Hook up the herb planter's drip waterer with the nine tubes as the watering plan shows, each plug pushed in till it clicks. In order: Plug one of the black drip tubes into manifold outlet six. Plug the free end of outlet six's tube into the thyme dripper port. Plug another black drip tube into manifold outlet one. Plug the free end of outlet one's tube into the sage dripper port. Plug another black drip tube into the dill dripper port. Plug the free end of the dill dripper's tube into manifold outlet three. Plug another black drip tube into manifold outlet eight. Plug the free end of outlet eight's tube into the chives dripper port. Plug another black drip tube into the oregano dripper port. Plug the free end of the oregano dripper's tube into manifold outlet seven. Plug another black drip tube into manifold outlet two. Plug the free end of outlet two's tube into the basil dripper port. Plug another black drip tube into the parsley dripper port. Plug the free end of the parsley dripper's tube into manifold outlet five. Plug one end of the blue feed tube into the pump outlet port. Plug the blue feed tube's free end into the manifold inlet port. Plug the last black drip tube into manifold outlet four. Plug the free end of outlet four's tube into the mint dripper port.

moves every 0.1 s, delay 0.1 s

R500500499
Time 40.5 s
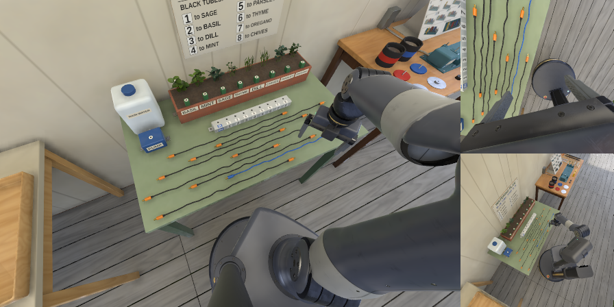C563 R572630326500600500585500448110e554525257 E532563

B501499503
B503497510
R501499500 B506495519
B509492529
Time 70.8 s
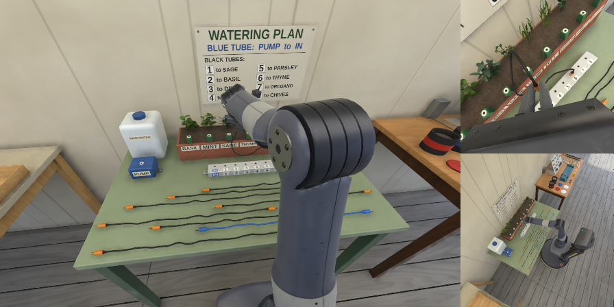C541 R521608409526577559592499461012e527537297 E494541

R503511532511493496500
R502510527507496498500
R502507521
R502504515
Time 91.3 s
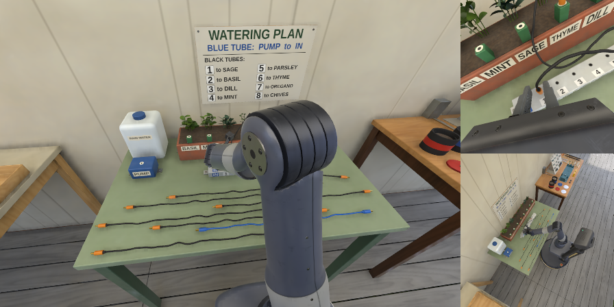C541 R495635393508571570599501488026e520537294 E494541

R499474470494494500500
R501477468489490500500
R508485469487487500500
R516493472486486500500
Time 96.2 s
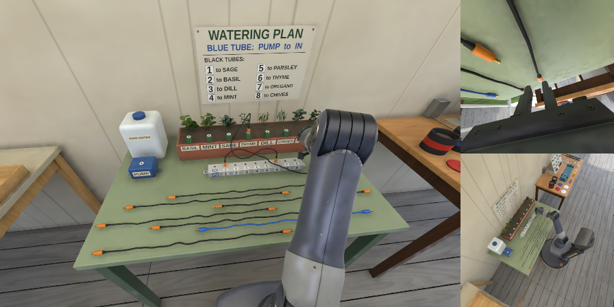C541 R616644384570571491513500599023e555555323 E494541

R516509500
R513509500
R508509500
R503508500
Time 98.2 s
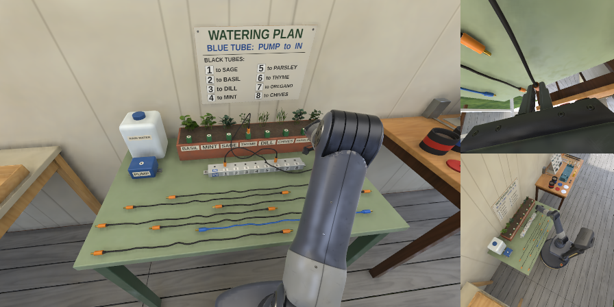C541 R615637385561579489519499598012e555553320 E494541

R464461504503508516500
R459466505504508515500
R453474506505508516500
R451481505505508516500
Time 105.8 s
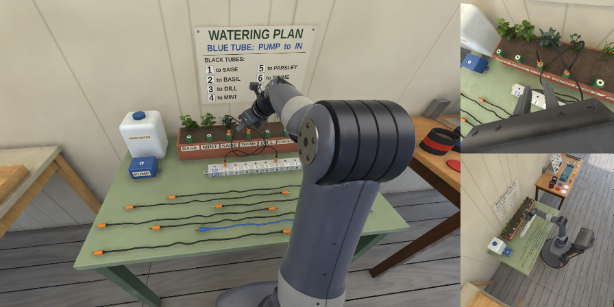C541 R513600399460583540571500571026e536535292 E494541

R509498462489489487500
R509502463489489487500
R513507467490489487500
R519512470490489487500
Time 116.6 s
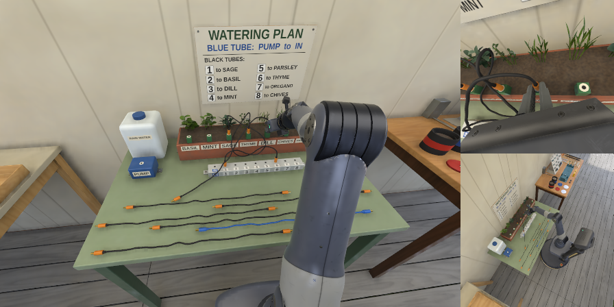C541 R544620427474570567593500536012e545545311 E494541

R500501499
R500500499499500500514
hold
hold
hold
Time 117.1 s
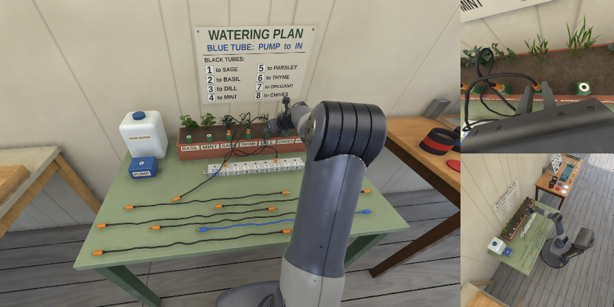C541 R544620426474570566593500536026e545545311 E494541

R500498498
R502494494
R505488489
R507481482
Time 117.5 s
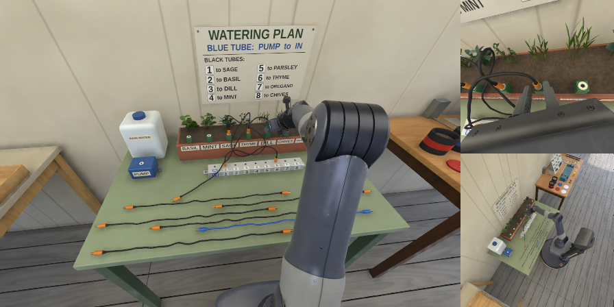C541 R545617424474570566593500536026e545543309 E494541

R509475476
R511471470497503499500
R511472467493506498500
R509475464490508497500
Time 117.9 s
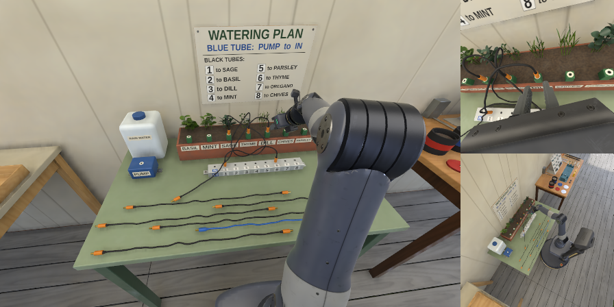C541 R549606412478574564595500532026e544537296 E494541

R509480462487511496500
R508486460486512496500
R506492459486512497500
R502499459485512498500
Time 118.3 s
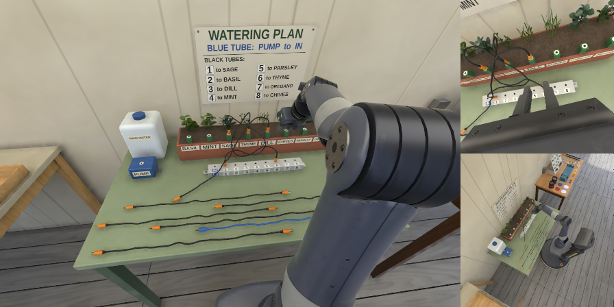C541 R553599395492586551599500516026e541533284 E494541

R496505459485512498500
R486510465485511499500
R476514471485511500500
R468516478485512500500
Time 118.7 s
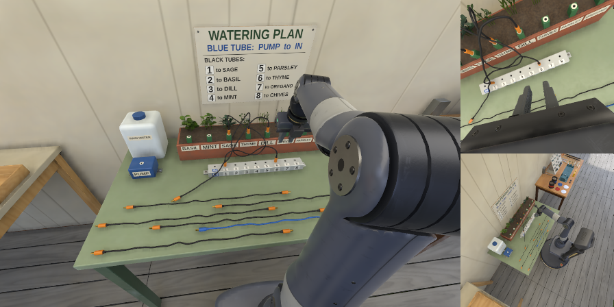C541 R547603380500595532600500498026e538532278 E494541

R464516485485512501500
R463517491486512502500
R463517493486512503500
R462517493486511503500
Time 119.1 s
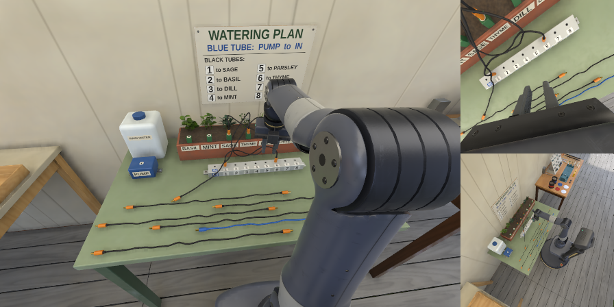C541 R531611375502599510598500480026e535533286 E494541

R462517493486511504500
R462517493486512505500
R462516494487512505500
R463515494487511506500
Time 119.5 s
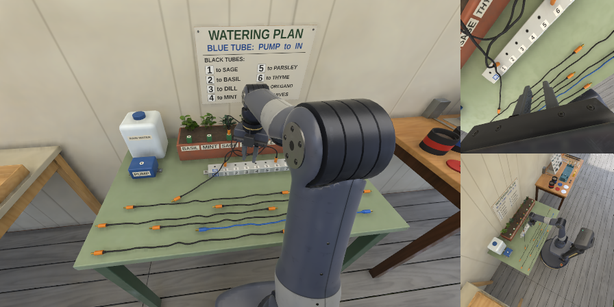C541 R514618372496599490593500462026e530537297 E494541

R463516494487511507500
R462516494488511507500
R463516493488512507500
R464516493489512508500
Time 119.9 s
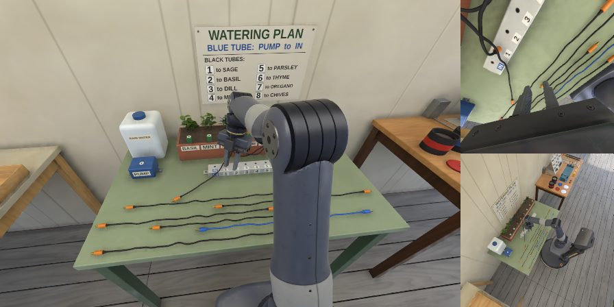C541 R497626369483595473585499447026e526542307 E494541

R463516494489512509500
R463515494489511509500
R463516494489511510500
R463516494490512510500
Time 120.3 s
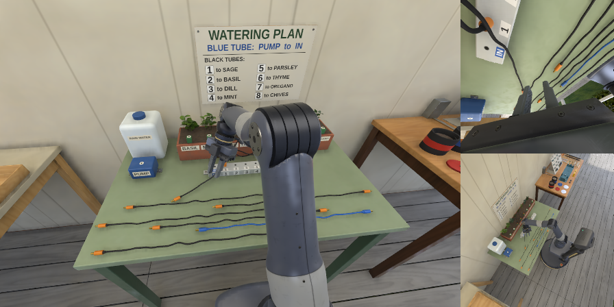C541 R480633366466586461574500433026e522548315 E494541

R465516495491512510500
R467515495492511510500
R471513495493510510500
R477510496495507507500
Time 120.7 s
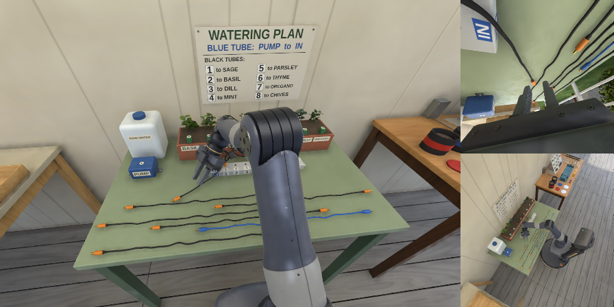C541 R465640364447574458562500422026e518553320 E494541

R483507496497504504500
R487506497499503503500
R492503498
R497501499
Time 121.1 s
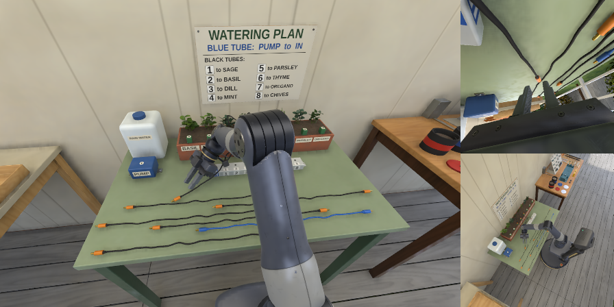C541 R459643363442570458558500419026e516554321 E494541

hold
hold
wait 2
R496502495500499500497
R491504491
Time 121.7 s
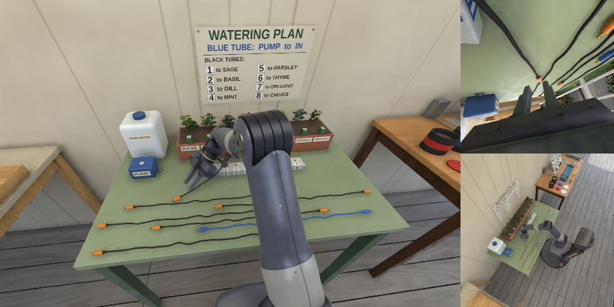C541 R459643363442570459558500419026e516554321 E494541

R486507488
R485508487500499500500
R486509487
R489509490
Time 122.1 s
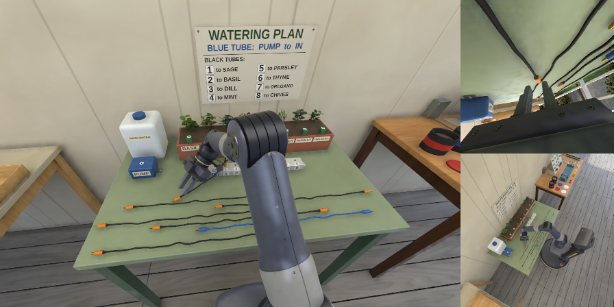C541 R452646358443570457560500420023e512555320 E494541

R493509493
R497509496
R500507498
R501504499
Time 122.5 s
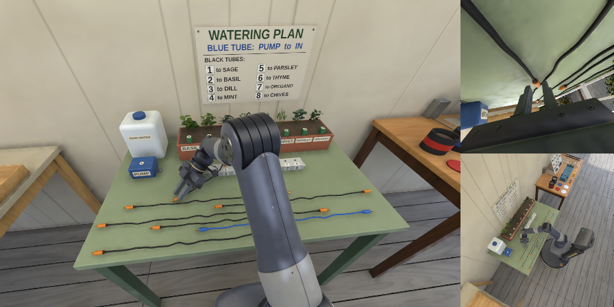C541 R449651356443570457560500420023e510556321 E494541

hold
hold
R501499500501500500478
hold
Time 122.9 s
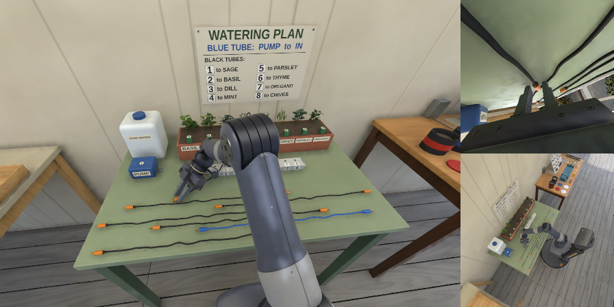C541 R449652356443570458560500420023e510556321 E494541

R500499499500500500500
hold
hold
hold
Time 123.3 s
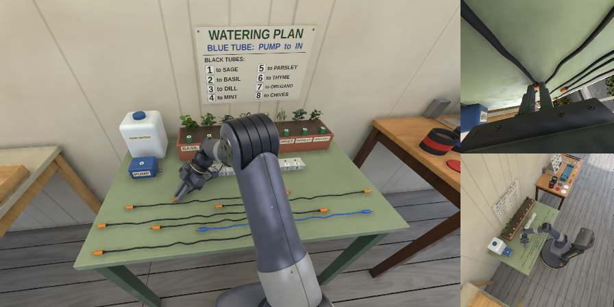C541 R449652356443571458560500420012e510556321 E494541

R506493501
R511487503501499499500
R517481505504497495500
R521478507507495491500
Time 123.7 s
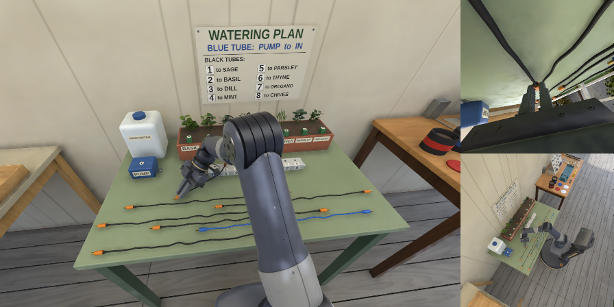C541 R454647357447574458561500421012e512553319 E494541

R524479508509494489500
R526483509510493487500
R527486509511493487500
R528489509512493488500
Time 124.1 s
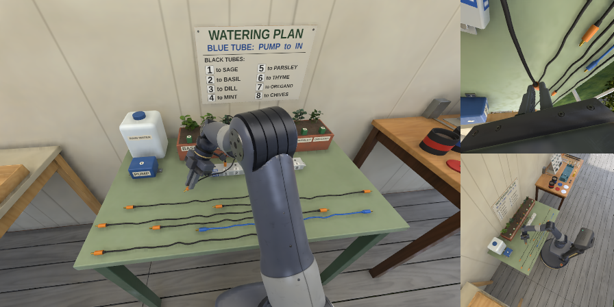C541 R465639361465587466569500427012e515548312 E494541

R529491509512493488500
R529493509512493488500
R528494509513493489500
R529495509513493489500
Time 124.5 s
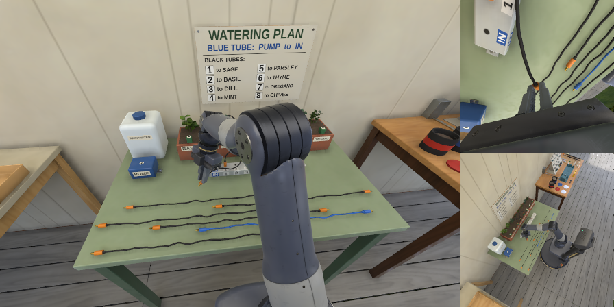C541 R477636366483597481576500435012e518544306 E494541

R529495508513493489500
R528495508513493489500
R529495508514493490500
R529496508514493491500
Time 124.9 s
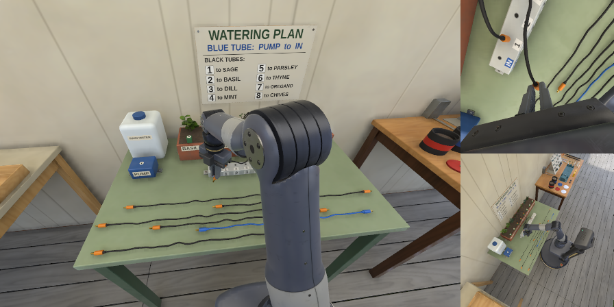C541 R490634370500600501583500444012e521539299 E494541

R529496507514493491500
R529496507515494491500
R529496508515494491500
R529497509515493492500
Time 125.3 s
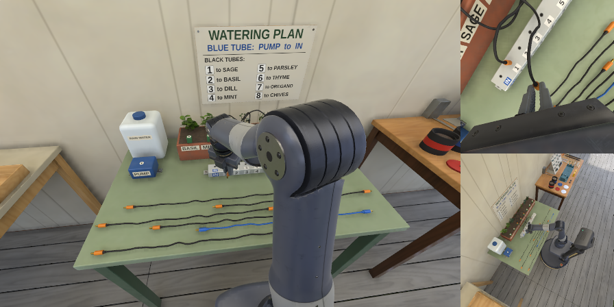C541 R502633374512597523588500452012e524536292 E494541

R529498510515493492500
R527498512515494493500
R524500516516493493500
R520502519516493493500
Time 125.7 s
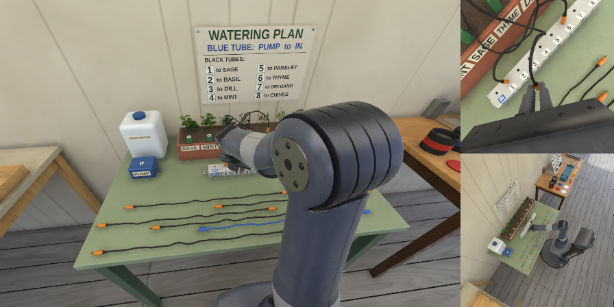C541 R514632380519587546593500462012e527534287 E494541

R514505522516494494500
R507507525515494495500
R502507525511495496500
R502507523507497498500
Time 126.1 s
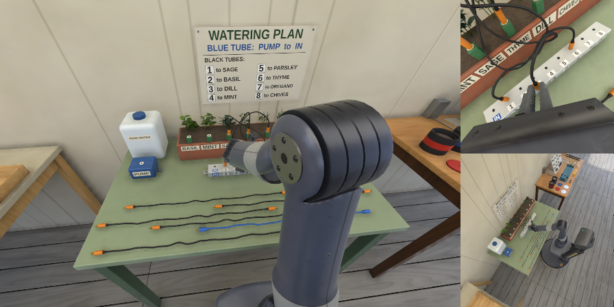C541 R517635390520573565596500471012e526536292 E494541

R502506519504498499500
R502504514
R502502508
R501501504
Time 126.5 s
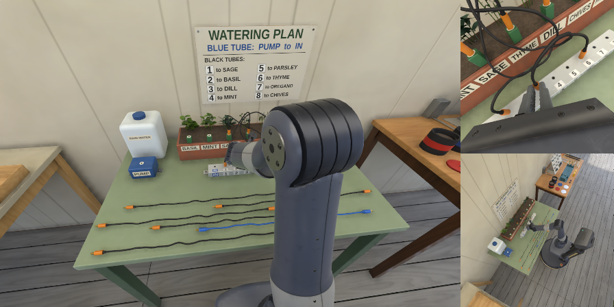C541 R518637396520571568596500472012e525538298 E494541

hold
hold
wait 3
R500502500501500500500
R500505500
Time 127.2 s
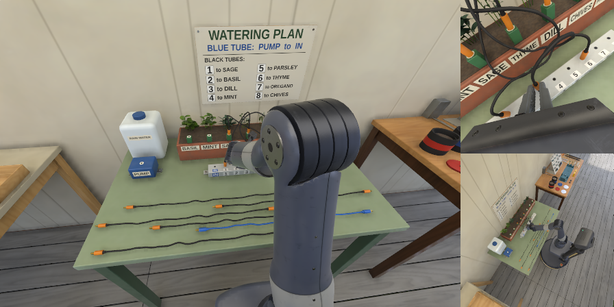C541 R518638397520571568596500472012e525538298 E494541

R500506499501500500500
R500506499
R500506499
R500505500
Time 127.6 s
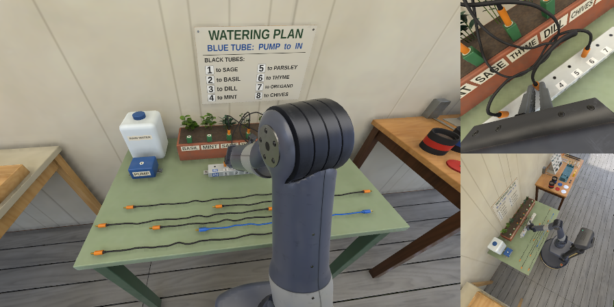C541 R518640397520570569596500472012e524539300 E494541

hold
hold
R501502500500500501500
hold
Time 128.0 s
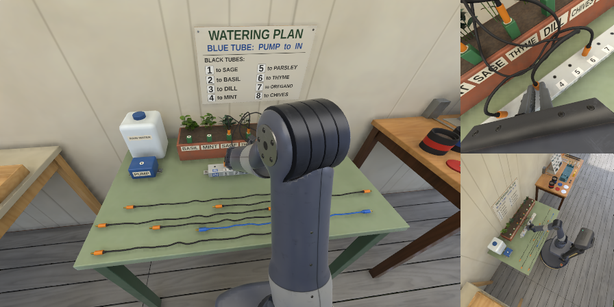C541 R517641397520570569596500472012e524539301 E494541

hold
R501505500
R501508500
R500510499
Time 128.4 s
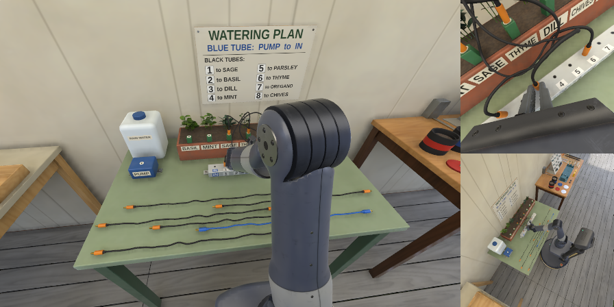C541 R518642397519569569596501472012e524540301 E494541

R500512499
R500512499
hold
R501505499
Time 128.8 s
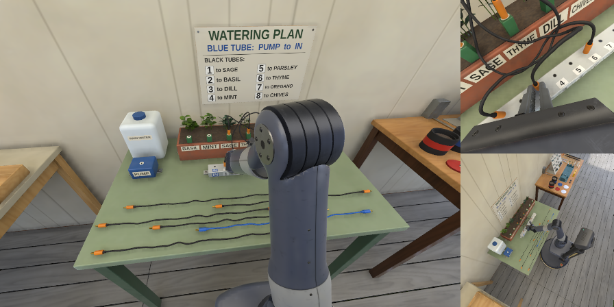C541 R517643397520568570596501472012e524540302 E494541

R501502500
hold
R501501500
hold
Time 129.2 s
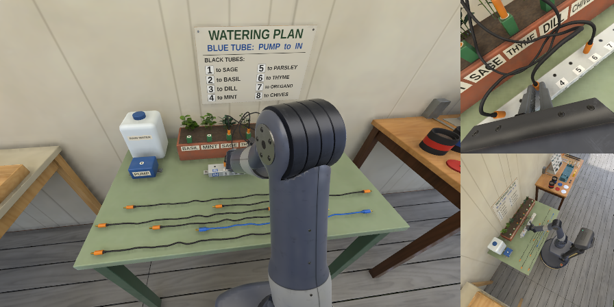C541 R518643397519570569596501472012e524540302 E494541

hold
hold
R500500500500500500514
hold
hold
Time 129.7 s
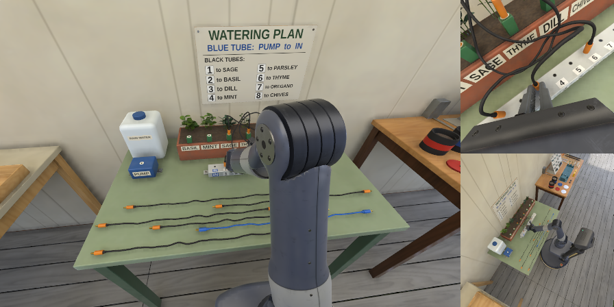C541 R517643397519570569596501472020e524540302 E494541

hold
R501498498
R499494493
R497488488
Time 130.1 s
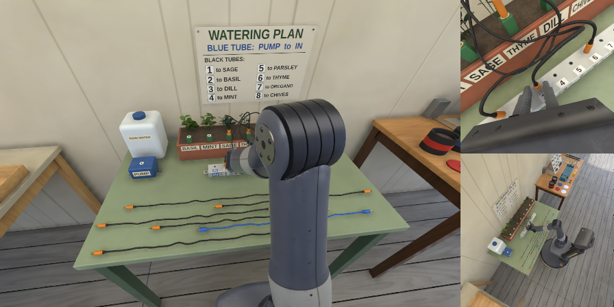C541 R517643396519570569596501472026e524539300 E494541

R495481481499500500500
R495478477496500501500
R497482481491500502500
R498487487485500504500
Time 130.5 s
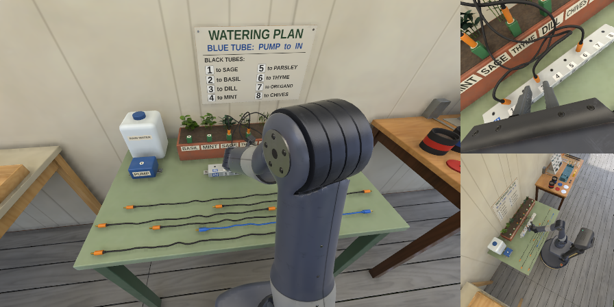C541 R515635388519573566596500472026e527535290 E494541

R498490490482499505500
R498492490482498506500
R498492490482497506500
R498492490481496505500
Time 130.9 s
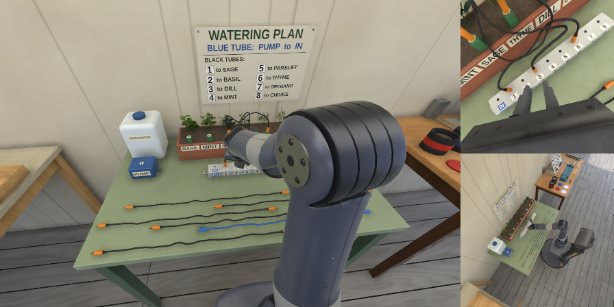C541 R514631383512588545596501474026e529534288 E494541

R499493490481495504500
R499493490482495504500
R500494489482494504500
R502496489483494503500
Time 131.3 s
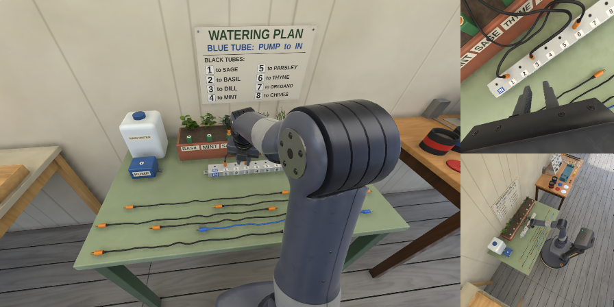C541 R514627379504598519598500481026e530536293 E494541

R503498489483493502500
R504499490483492502500
R506501491484491502500
R507502491485490501500
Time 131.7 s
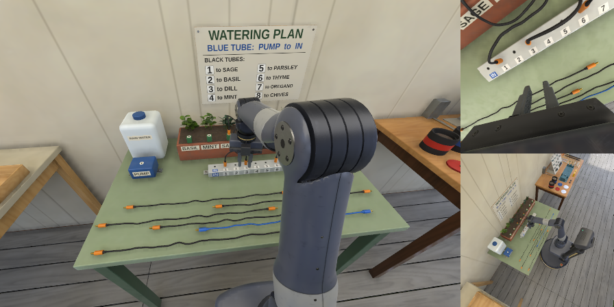C541 R515627375499600494600500493026e530539301 E494541

R508503492485489500500
R508503493485488499500
R509503494486487498500
R510503494487487498500
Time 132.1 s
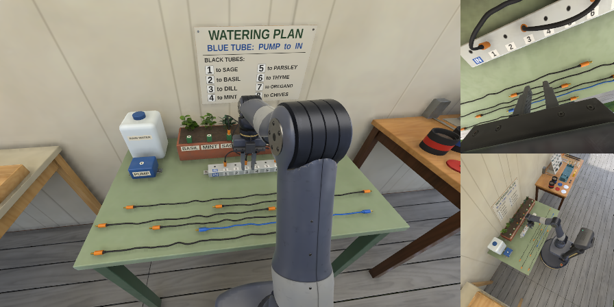C541 R518628371503596471599500510026e529544310 E494541

R510504494488486498500
R510504495490485497500
R509504496491484497500
R509504496491484497500
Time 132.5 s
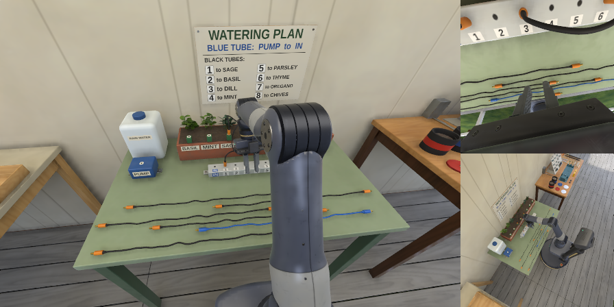C541 R523630369515589457595500532026e527549317 E494541

R510504496492484496500
R510505496493484496500
R510505495494483496500
R510505495495482496500
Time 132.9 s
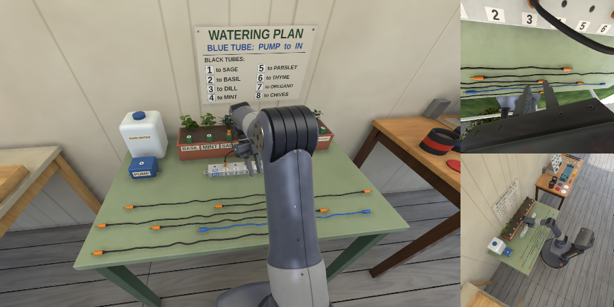C541 R527632368531582452583500555026e524551319 E494541

R509504496496482496500
R509504496496482496500
R510504496497482496500
R510504496498482497500
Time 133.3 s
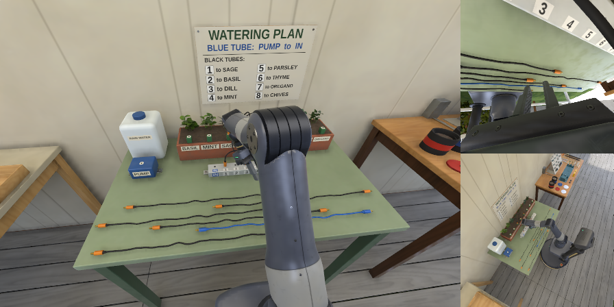C541 R531635366549577458565500576026e521550318 E494541

R509504496498482497500
R509504496499482497500
R509505496499481498500
R509505496499481498500
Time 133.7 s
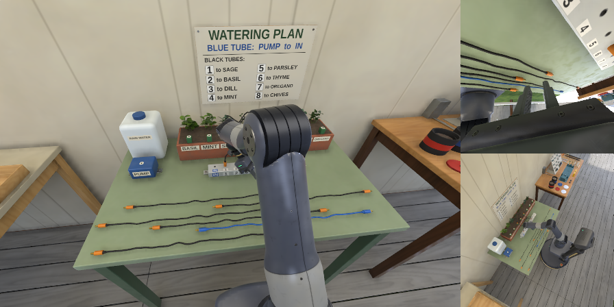C541 R535637365562573472541500591026e520547313 E494541

R509505496500481498500
R509504496500482499500
R509504496500482499500
R509505496500481499500
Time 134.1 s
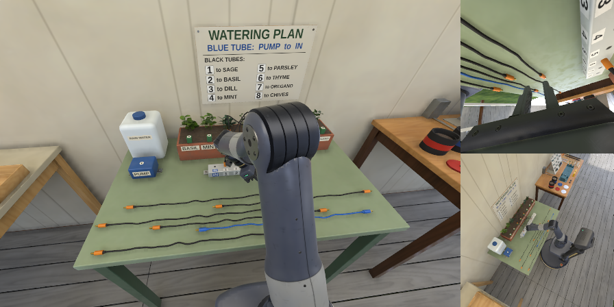C541 R538639364569571490514500599026e520543307 E494541

R510506495500482499500
R511506495500485500500
R510506495500491500500
R507504496
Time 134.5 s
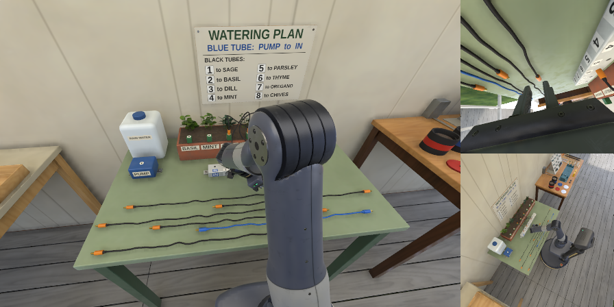C541 R543642362570571508489500599026e522540301 E494541

R504502497
R502500499
hold
hold
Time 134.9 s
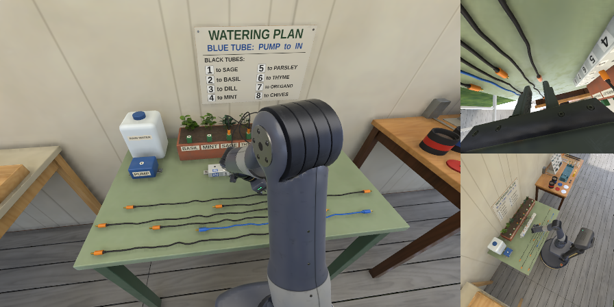C541 R544643361570571508488500599026e523540301 E494541

hold
R506502501500500500497
R513505502
R518508503
R520509504
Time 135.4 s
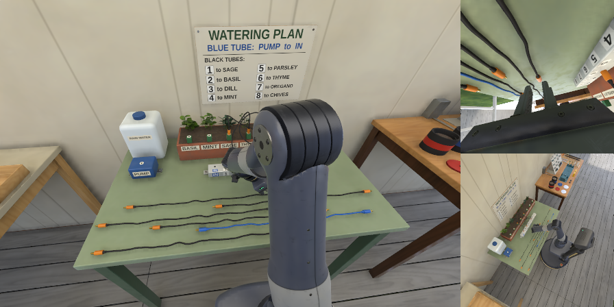C541 R548644362570571508488500599023e524541303 E494541

R518510503
R515509502
R509509502
R505509501
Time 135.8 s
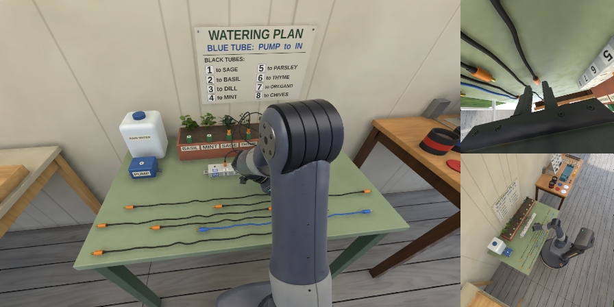C541 R555649363570571508488500599023e526542307 E494541

R502507500
R501505499
hold
hold
